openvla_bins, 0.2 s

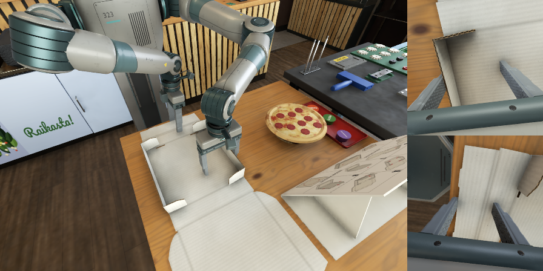R -119 -51 832, -1 75 67, 48 59 -65, 72. L 56 99 672, 8 69 72, -89 37 -26, 101. Base. Camera 571, -6 -69 -72

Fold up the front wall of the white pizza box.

129 125 127 112 117 146 139 128 128 128 128 128 128 202 128 128 128
